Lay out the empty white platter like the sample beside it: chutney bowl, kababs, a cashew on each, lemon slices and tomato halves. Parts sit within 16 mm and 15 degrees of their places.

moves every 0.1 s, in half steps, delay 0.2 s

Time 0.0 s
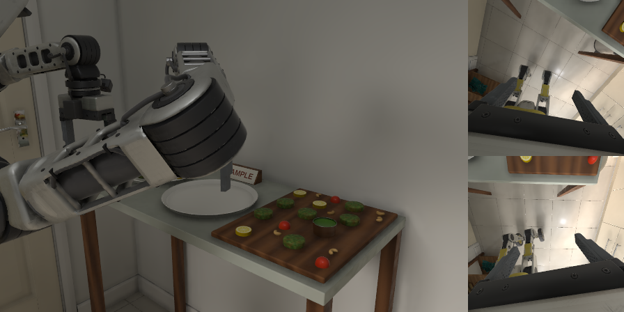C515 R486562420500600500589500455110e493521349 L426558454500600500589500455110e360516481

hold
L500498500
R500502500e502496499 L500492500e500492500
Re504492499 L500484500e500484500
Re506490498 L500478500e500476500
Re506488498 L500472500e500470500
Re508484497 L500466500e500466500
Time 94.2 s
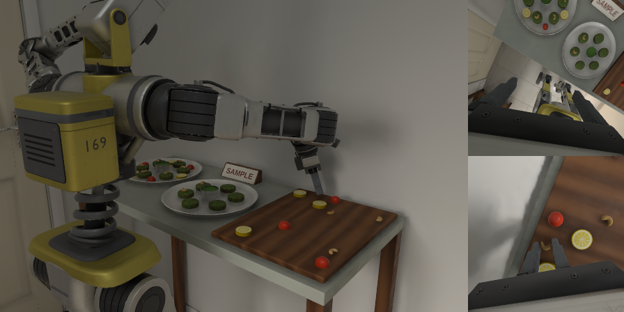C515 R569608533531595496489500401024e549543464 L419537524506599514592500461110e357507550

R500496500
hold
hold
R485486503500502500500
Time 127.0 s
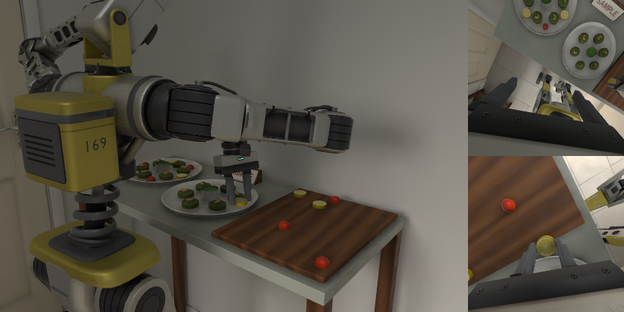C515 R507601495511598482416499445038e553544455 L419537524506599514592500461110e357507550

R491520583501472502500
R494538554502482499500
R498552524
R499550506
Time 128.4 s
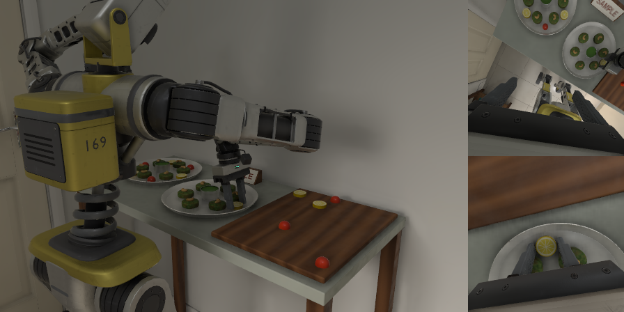C515 R505614518516598486434500425044e542549471 L419537524506599514592500461110e357507550

R527440500502498503500
R553446499504496505505
R582466498505496506500
R598488496506496508500
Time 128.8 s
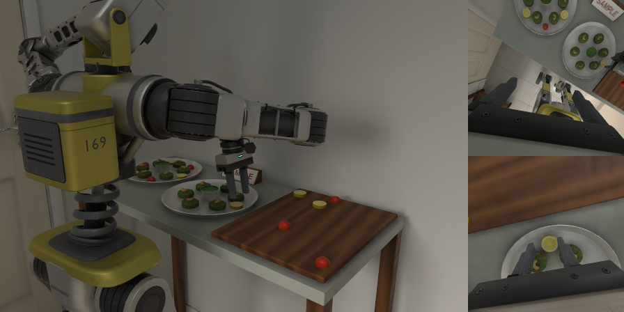C515 R509604518514598488435500424045e545545470 L419537524506599514592500461110e357507550

R606500497506496508500
R608502496506496508500
R608502496507496507500
R605500496507496507500
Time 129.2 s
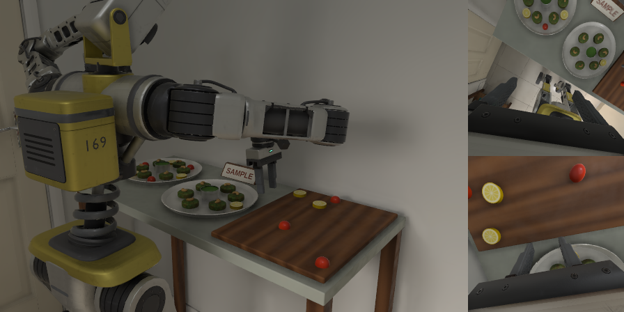C515 R530601517509599492437500422049e553541457 L419537524506599514592500461110e357507550

R601500496506494508500
R596502497506494508500
R582506498505496506500
R565512498504498505500
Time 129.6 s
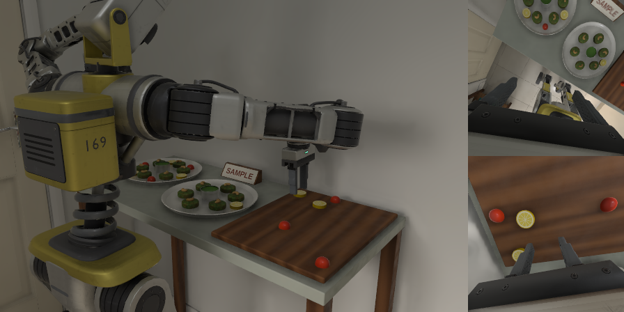C515 R552602516503600497440500420049e557540446 L419537524506599514592500461110e357507550

R542518500
R522522499
R507516500502500499500
hold
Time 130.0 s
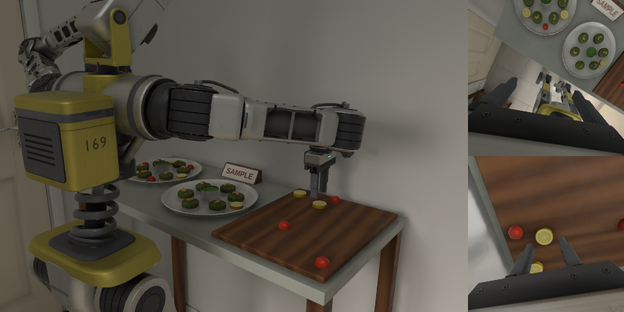C515 R565605515499600500441499419049e557541444 L419537524506599514592500461110e357507550

hold
R500498500
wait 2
R500516500
R500530500500498500497
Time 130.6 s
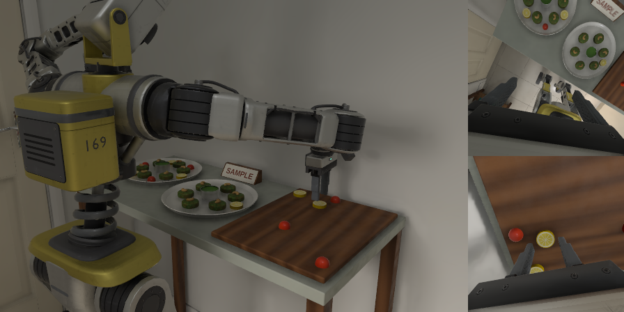C515 R565606515500600500441500419049e557542444 L419537524506599514592500461110e357507550

R500532500
R500524500
R500514500
hold
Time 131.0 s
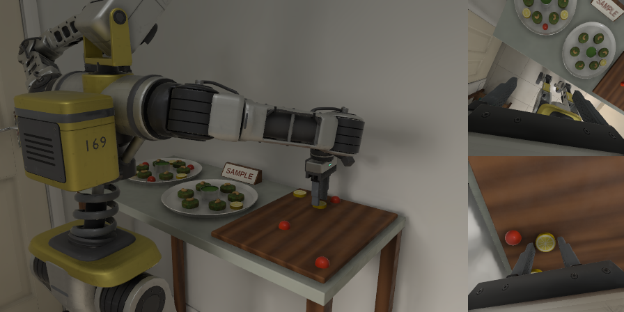C515 R565611515500600500441500419046e557544444 L419537524506599514592500461110e357507550

hold
R500500500500500500497
R500500500500500500496
hold
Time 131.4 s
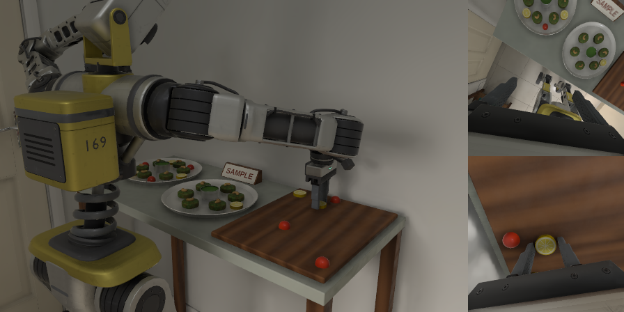C515 R565612515500600500441500419046e557545445 L419537524506599514592500461110e357507550

R500500500500500500497
hold
R500500500500500500497
hold
